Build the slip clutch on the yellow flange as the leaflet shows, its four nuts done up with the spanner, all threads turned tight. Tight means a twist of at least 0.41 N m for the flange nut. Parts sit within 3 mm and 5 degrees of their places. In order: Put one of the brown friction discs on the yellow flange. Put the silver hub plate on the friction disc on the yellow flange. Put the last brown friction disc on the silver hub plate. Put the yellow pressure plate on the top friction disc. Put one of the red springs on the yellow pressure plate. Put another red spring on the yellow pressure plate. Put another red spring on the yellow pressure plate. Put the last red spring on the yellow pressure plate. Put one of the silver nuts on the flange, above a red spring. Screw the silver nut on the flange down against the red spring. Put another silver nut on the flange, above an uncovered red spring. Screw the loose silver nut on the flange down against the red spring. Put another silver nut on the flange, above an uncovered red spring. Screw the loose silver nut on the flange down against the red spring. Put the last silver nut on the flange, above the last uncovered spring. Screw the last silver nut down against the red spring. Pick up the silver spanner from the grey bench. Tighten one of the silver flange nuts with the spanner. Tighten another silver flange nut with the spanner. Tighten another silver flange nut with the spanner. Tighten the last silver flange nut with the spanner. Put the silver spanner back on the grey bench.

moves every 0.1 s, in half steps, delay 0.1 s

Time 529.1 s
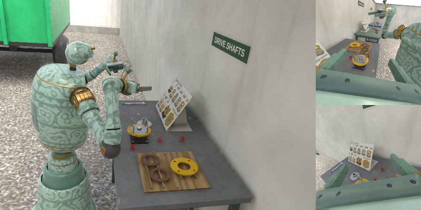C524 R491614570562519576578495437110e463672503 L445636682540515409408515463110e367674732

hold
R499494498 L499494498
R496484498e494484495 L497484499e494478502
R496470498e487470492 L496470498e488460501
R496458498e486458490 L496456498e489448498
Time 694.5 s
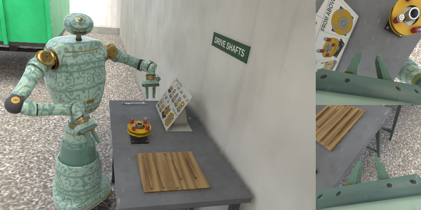C524 R436696546559570460443501418033e340643537 L504672671509597479411499455037e479637747

L523490569496476498500e459458560
L520490564498476497500e453516535
L519492567498474497500e447546525
L526492579498470497500e438552523
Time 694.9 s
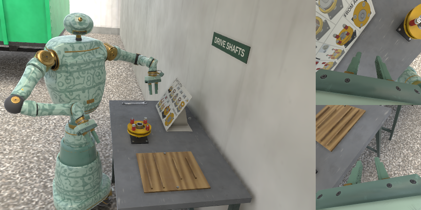C524 R436696546559570460443501418033e340643537 L509670686515596479421499439037e470629760

L530490601497462495500e430550522
L535488614497456495500e429548517
L537488618497454495500
L539490616497452492500
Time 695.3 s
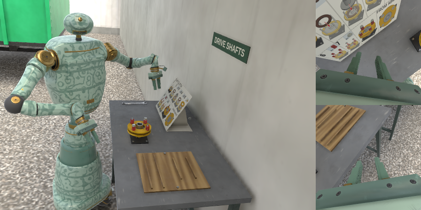C524 R436696546559570460443501418033e340643537 L516667707524595480441499419037e455640765

L540492618500452493500
L539492616500452493500
L539492616499452491500
L541494620499450491500e490520492
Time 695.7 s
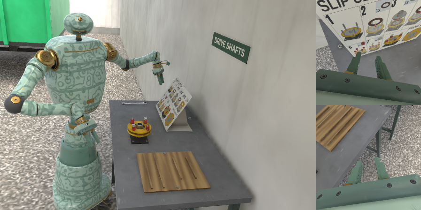C524 R436696546559570460443501418033e340643537 L524664732536593489473499404037e446644766

L543498619500450493500e500516490
L543502616502448492500e509510489
L545504615502448492500e515506490
L546512612503448491500
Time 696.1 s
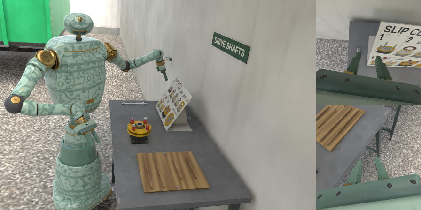C524 R436696546559570460443501418033e340643537 L534663758543590503510499400037e446647765

L545520607503446491500
L536530587504452492500
L524540559505458494500
L512534531504472495500
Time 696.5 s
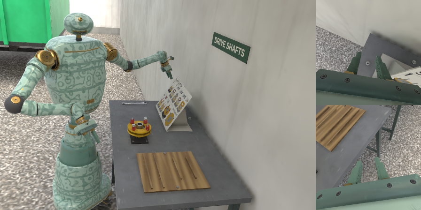C524 R436696546559570460443500418033e340643537 L543668779544587520544498410037e451646763

hold
hold
hold
hold
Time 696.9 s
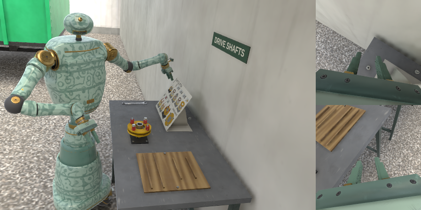C524 R436696546559570460443501418033e340643537 L543671781544586525552499414037e451647762

L500502500
L496498501499494503500
L483486504496480508500
L470478506490466514500
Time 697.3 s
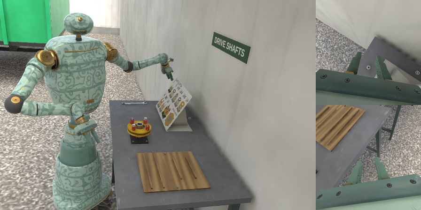C524 R436696546559570460443500418033e340643537 L543671781541587526555499416037e452647762

L461490507487462516500
L458512507486462515500
L460542498484456516500
L467566487480446516500
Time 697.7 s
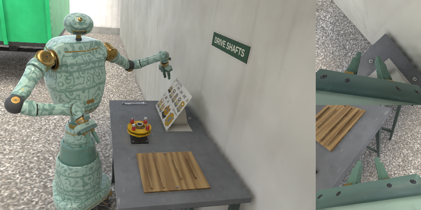C524 R436696546559570460443501418033e340643537 L535671782524594526576498435037e454645763

L481580472474436515500
L496586459472430512500e533510475
L511586446472430509500
L522582441475438505500
